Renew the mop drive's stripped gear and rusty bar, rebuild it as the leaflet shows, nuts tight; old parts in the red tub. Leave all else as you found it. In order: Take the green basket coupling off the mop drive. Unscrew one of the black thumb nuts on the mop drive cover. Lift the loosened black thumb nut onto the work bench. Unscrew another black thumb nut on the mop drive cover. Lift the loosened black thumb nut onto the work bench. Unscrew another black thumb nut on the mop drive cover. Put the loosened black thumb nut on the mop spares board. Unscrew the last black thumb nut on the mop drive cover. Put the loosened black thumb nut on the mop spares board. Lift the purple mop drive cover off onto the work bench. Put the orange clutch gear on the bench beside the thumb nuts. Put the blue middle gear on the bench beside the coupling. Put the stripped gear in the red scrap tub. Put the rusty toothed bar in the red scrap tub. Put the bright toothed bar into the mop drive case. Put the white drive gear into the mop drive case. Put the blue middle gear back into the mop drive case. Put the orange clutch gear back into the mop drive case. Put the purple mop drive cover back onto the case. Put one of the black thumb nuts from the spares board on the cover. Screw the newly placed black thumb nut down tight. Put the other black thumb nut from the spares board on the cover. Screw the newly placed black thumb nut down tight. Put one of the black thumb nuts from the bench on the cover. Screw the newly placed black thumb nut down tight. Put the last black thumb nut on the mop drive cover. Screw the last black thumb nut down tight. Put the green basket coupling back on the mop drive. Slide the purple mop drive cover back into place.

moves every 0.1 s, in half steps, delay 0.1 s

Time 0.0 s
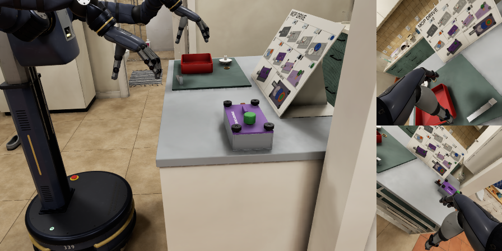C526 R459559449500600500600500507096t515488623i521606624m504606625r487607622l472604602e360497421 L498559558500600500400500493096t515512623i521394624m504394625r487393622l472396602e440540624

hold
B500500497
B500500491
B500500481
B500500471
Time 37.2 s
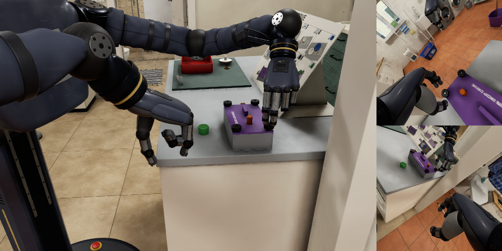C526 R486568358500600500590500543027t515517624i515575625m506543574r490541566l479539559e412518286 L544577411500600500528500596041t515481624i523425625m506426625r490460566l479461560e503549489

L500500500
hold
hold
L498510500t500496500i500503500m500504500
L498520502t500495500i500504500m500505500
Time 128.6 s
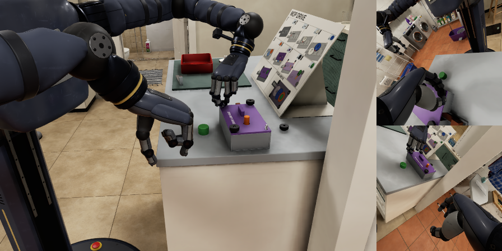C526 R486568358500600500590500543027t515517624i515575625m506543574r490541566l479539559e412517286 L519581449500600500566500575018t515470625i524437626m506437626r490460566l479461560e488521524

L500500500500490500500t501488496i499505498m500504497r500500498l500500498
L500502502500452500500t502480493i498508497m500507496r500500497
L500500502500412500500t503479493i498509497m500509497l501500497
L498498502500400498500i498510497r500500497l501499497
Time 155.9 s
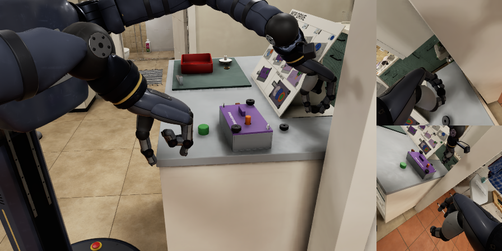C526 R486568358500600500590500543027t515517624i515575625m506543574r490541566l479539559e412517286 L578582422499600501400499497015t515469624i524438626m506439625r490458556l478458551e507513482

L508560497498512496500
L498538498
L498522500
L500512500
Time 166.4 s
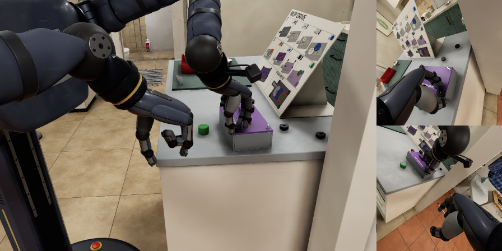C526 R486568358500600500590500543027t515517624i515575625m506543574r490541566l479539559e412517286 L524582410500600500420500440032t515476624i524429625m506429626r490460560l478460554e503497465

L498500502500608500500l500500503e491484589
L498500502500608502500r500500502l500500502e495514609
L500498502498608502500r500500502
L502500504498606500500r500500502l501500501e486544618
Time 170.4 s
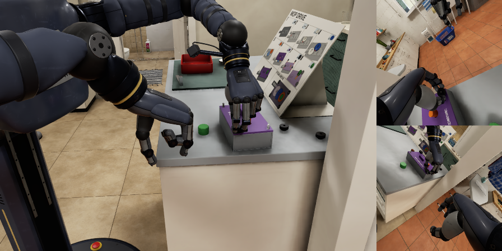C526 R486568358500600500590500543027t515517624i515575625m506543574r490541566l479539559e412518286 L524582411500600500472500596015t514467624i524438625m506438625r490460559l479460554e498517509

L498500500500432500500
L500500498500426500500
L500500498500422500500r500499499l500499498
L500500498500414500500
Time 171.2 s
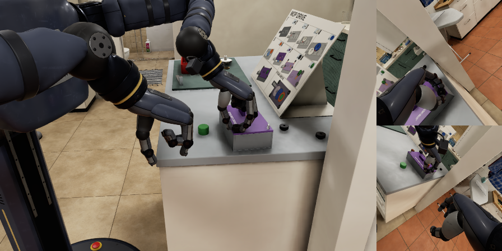C526 R486568358500600500590500543027t515517624i515575625m506543574r490541566l479539559e412517286 L523582410500600499400500506015t514467624i524438625m506438625r490458556l478459551e504518494

L500500498502386502500e517496392
L498502498502388502500e505460391
L498502500504388502500e491430392
L498500500504386502500e482432401
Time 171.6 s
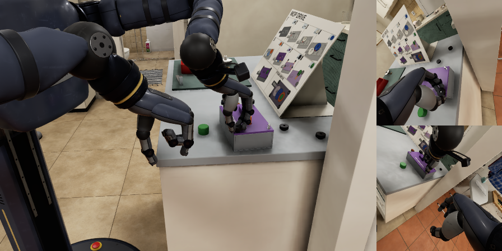C526 R486568358500600500590500543027t515517624i515575625m506543574r490541566l479539559e412517286 L524582410500600499438499422015t515467624i524438625m506439625r490458556l478459551e507510466

L500500500502386502500e481458421
L500500500500420500500
L500500502500468500500
L500500502
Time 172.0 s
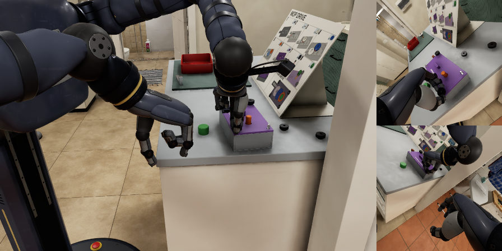C526 R486568358500600500590500543027t515517624i515575625m506543574r490541566l479539559e412517286 L524582410500600500491500400015t515467624i524438625m506438625r490458556l478459551e505505456

hold
Lt504483494m500508497r500499499
Lt502492498i499504499m500503499
Lt500501500i500499500m500499500r500501500
L500500500500504500500t499502500i500498500m500498500r500501500
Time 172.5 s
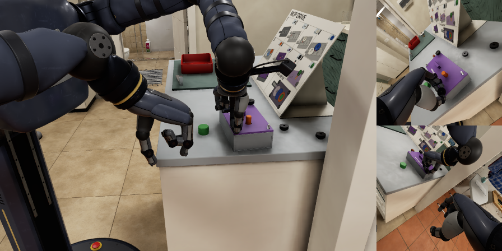C526 R486568358500600500590500543027t515517624i515575625m506543574r490541566l479539559e412517286 L524582410500600500491500400015t515468624i524437625m506438625r490457556l478459551e505505456

L500500500500508500500t500503500i500497500m500497500
L500500500500538500500t500503500i500496500m500496500e497482510
L500500502500578500500t500506500i500493500m500493500r500500503l500500502
L498498502500602500500i500495500m500494500r500501503l500501503
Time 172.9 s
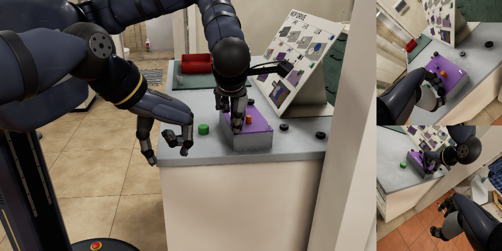C526 R486568358500600500590500543027t515517624i515575625m506543574r490541566l479539559e412517286 L524582410500600500469500405023t515472624i524433625m506434625r490458556l478459551e504502458

L498500502500608500500t500504500r500501507l501502506e495468557
L500500500500608500500m500499500l500501504
L500498500500608500500r500500503l500500502e493480583
L500498502498608500500r500500502l500500502
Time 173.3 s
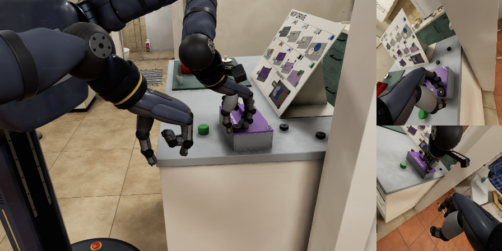C526 R486568358500600500590500543027t515517624i515575625m506543574r490541566l479539559e412517286 L524582410500600501409500458032t515476624i524429625m506429625r490459563l478460556e503496473

L498500502498608502500r500500502
L498500502500608500500e485530614
L502500502500608500500r500500502l500500502
L502500502498594500500e478514574
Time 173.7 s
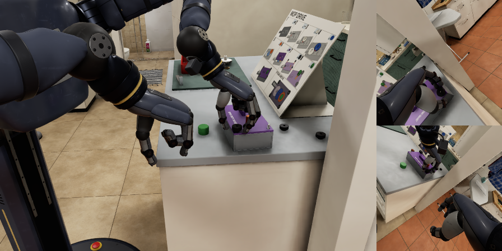C526 R486568358500600500590500543027t515517624i515575625m506543574r490541566l479539559e412517286 L523582410500600501408499539032t515476624i524429625m506429625r490459565l478460558e500501496

L502500502498576500500l501500501
L502500502498566502500
L504500502498560502500l501501500
L506498499498556500500
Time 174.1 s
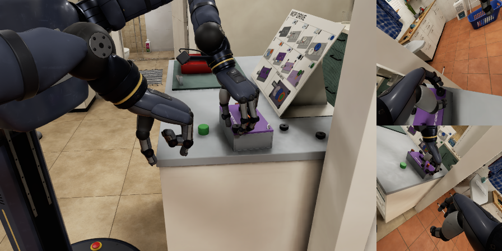C526 R486568358500600500590500543027t515517624i515575625m506543574r490541566l479539559e412517286 L523582411499600501445499583032t515476624i524429625m506429625r490459566l479460559e497500503

L504498500500552500500e503536518
L502500500500552500500e508566525
L500502502500556500500e510574519
L502500502500566500500e513582507
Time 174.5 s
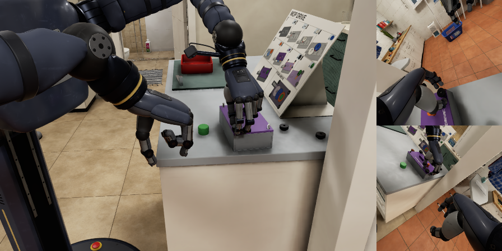C526 R486568358500600500590500543027t515517624i515575625m506543574r490541566l479539559e412517286 L524582411500600501482499598032t515476624i524429625m506429625r490460566l479461559e498511506

L502500500500576500500e517586489
L500500500498586500500
L500500500500598500500
L502500498500590500500
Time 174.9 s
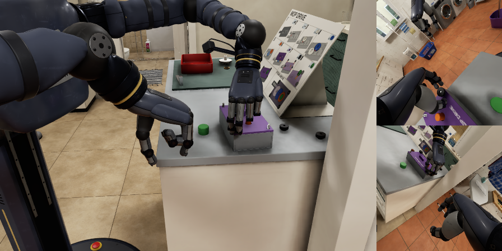C526 R486568358500600500590500543027t515517624i515575625m506543574r490541566l479539559e412518286 L524582411500600500542500591032t515476624i524429625m506429625r490460566l479461559e503525499

L500500496500560500500
L500500498500532500500
hold
hold
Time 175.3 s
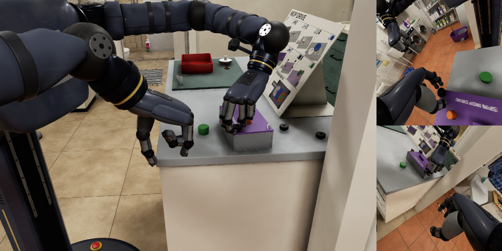C526 R486568358500600500590500543027t515517624i515575625m506543574r490541566l479539559e412518286 L524582410499600500574501568032t515476624i524429625m506429625r490460566l479461559e506527492

hold
hold
Lt500495500i500505500m500504500
hold
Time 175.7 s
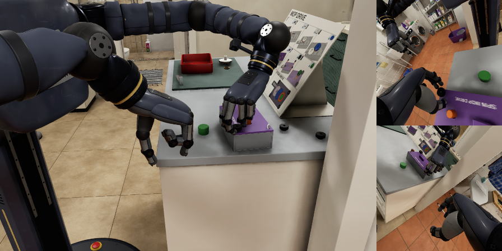C526 R486568358500600500590500543027t515517624i515575625m506543574r490541566l479539559e412518286 L524582411500600500574500568032t515476624i524429625m506429625r490460566l479461559e506527492

L500500500500498500500i500505500m500504500
Lt500496500i499506500m500504500
L500500500500498500500t500496500i500505500m500504500
Li500506500m500504500
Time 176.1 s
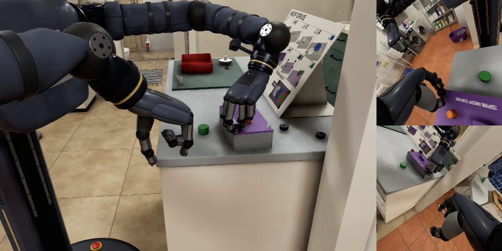C526 R486568358500600500590500543027t515517624i515575625m506543574r490541566l479539559e412518286 L524582410500600500573500568020t515471624i524436626m506435625r490460566l479461559e506527492

L500500502500498498500t500501500i500500499m500504500
L500500502500490500500m500504500
L500500502500452500500t501496499i499505499m500501500e487490541
L500500502500412500500t501488497i499509499m500504498r500500498l500499498
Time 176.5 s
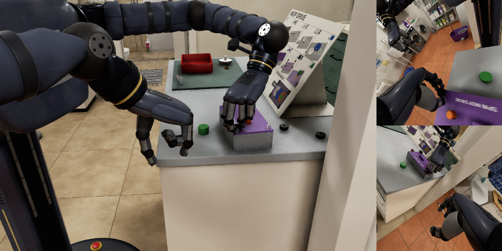C526 R486568358500600500590500543027t515517624i515575625m506543574r490541566l479539559e412517286 L524582410500600500567500574019t515471624i524436625m506438626r490460566l479461559e504526496

L498498504500404500500t502482495i498512498m500506497r500500497l500500497e472472569
L498498502498412500500t503480494i498512496m500509496l501500497e474460552
L498500500498420498500t505480494i498513496r500500497l501499498
L498498498500428500500m499509496r500500497l501499498
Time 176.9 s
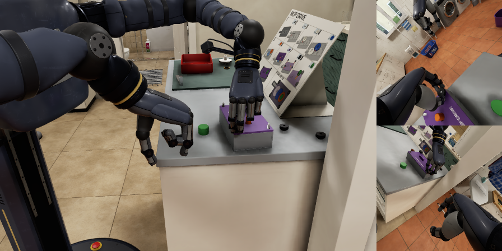C526 R486568358500600500590500543027t515517624i515575625m506543574r490541566l479539559e412517286 L524582411500600501512500599015t513468624i524438626m506439625r490460563l479461557e500521506

L498498500500434500500i497512496l500500498e491460507
L498500500500436500500r500500497l500500498e495482506
L496500498500432500500e502518500
L498500498500426500500t506480493r500499497l500499498
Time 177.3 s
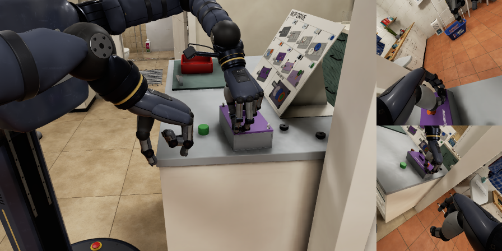C526 R486568358500600500590500543027t515517624i515575625m506543574r490541566l479539559e412517286 L524582411500600501455499590015t513469624i524439626m506439625r490460560l479460554e498516509

L500500500500422498500
L500500498500412500500
L500500498500400500500i498513495m500507497r500499498l500499499
L500500496502392500500
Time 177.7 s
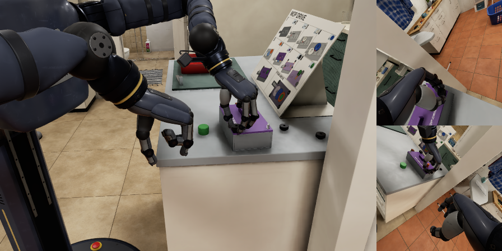C526 R486568358500600500590500543027t515517624i515575625m506543574r490541566l479539559e412517286 L524582411499600499411500546015t514469624i524439626m506440625r490459558l479459552e502518500

L500500496502388500500e533498393
L500500498502386500500r499499499l500499499
L500500498504386502500e517488386
L498500498504388502500e503444387
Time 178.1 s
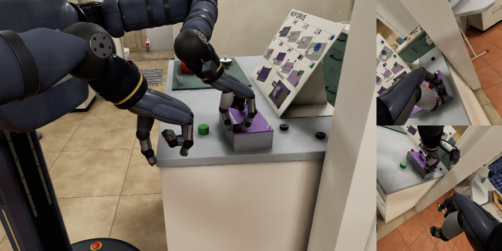C526 R486568358500600500590500543027t515517624i515575625m506543574r490541566l479539559e412517286 L524582410500600499407500464014t514468624i525439626m506440625r490458556l478458551e508518478

L498500500502388502500e491428392
L500498500502386502500e484442407
L500498500502388502500e484464423
L500498500502420500500
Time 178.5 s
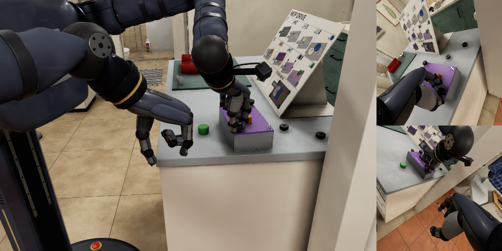C526 R486568358500600500590500543027t515517624i515575625m506543574r490541566l479539559e412517286 L524582410500600500466500406014t514469624i525439626m506440625r490457556l478458551e505505458

L500498500500466502500
Lt506480494m500506498r500499500
Lt505486496i497511497m500504499
hold
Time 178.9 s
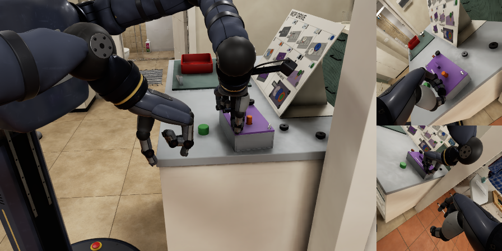C526 R486568358500600500590500543027t515517624i515575625m506543574r490541566l479539559e412517286 L524582410500600500491500400015t515469624i525439626m506440625r490457556l478458551e505506456

Lt503491498i498507498m500502499
Lt500498499i500502499m500500499
L500500502500502500500t499501500i501499500m500499500
L500500500500504500500t499502500i501498500m500497500
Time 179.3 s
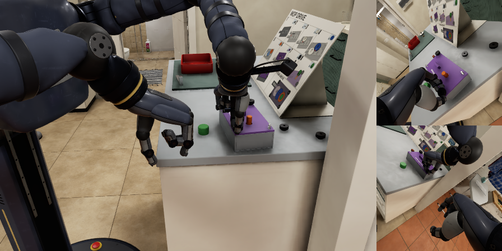C526 R486568358500600500590500543027t515517624i515575625m506543574r490541566l479539559e412517286 L524582410500600500491500400017t515470625i524438626m506439625r490457556l478458551e505506456

L500500500500522500500t500503500i500497500m500496500e496484502
L498500500500562500500t500505500i500493499m500494500r500501501l500501501
L498500500500596500500t500505500i499493499m500493500r500502504l501502504
L498498502500608500500r500502506l500501503
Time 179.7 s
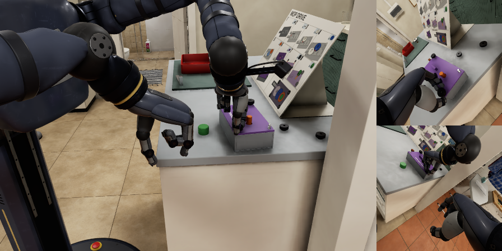C526 R486568358500600500590500543027t515517624i515575625m506543574r490541566l479539559e412517286 L524582410500600500459500409026t515474625i525433626m506434625r490457556l478458551e504502460

L500498502500608500500i499498500r500501504l501502505e495474565
L500500502500608500500r500502504l500500503
L498500500498608500500r500502503l500500503e489484589
L498500500498608500500r500501503l500500502
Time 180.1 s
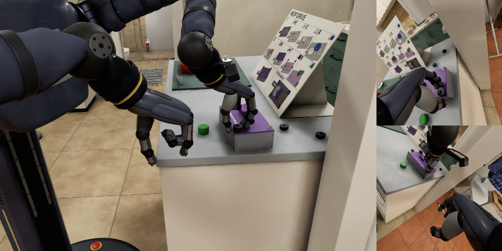C526 R486568358500600500590500543027t515517624i515575625m506543574r490541566l479539559e412517286 L524582410500600501405500470032t514477625i524429625m506430625r490460562l478460556e503497477

L498498500498608500500e487522611
L500500502498608500500r500499502
L502500504498600500500l501500501
L504500502500584500500
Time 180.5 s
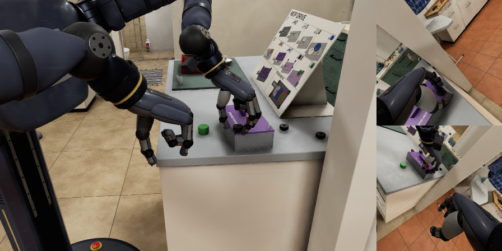C526 R486568358500600500590500543027t515517624i515575625m506543574r490541566l479539559e412517286 L523582410500600501413499549032t514477625i524429625m506430625r490460565l478460558e499501498

L504500500500570500500
L502500500498562502500l500501501e488490519
L502498500498558500500
L504498500498554500500e501528516
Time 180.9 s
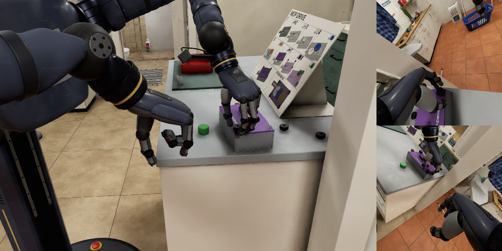C526 R486568358500600500590500543027t515517624i515575625m506543574r490541566l479539559e412517286 L524582410500600501450499587032t514477625i524429625m506430625r490460566l479461559e497500503

L504500502500552500500e508560523
L502502502500554500500e510572519
L502500500500564500500e513582507
L500500500500574500500e515586493
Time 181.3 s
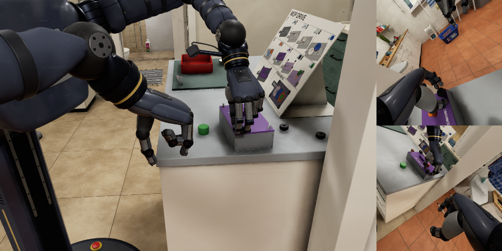C526 R486568358500600500590500543027t515517624i515575625m506543574r490541566l479539559e412517286 L524582410500600501490499599032t514477625i524429625m506430625r490460566l478461560e499515506

L500500500500582500500
L500500500500594500500
L502500498498598500500
L500500498500572500500
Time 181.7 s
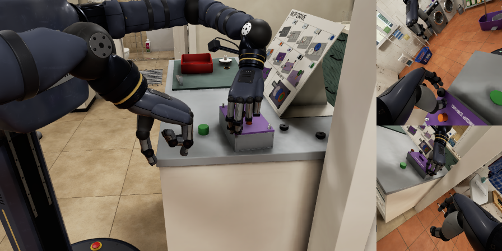C526 R486568358500600500590500543027t515517624i515575625m506543574r490541566l479539559e412518286 L524582410500600500553500585032t514477625i524429625m506430625r490460566l478461560e504526496

L500500498500538500500
L500500500500516500500
hold
hold
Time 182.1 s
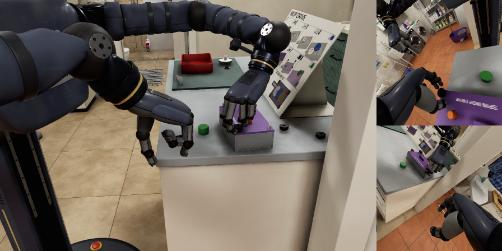C526 R486568358500600500590500543027t515517624i515575625m506543574r490541566l479539559e412518286 L524582410499600499574501567032t514477625i524429625m506430625r490460566l478461560e506527491

hold
Lt501494500i500505500m500505500
L500500500
L500500500502498500500t500494500i500505500
